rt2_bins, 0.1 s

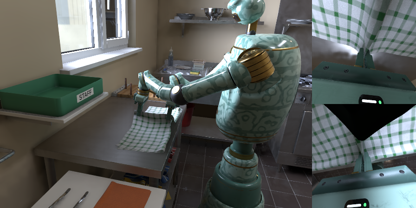R 403 -1 929, 18 1 -98, 0 -100 -1, 4. L 572 -4 929, 18 0 -98, 1 100 0, 5. Base. Camera 204 1117 1413, 22 -91 -34, -97 -24 3

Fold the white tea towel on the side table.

0 128 128 142 128 128 128 252 128 128 141 127 128 129 240 128 128 128
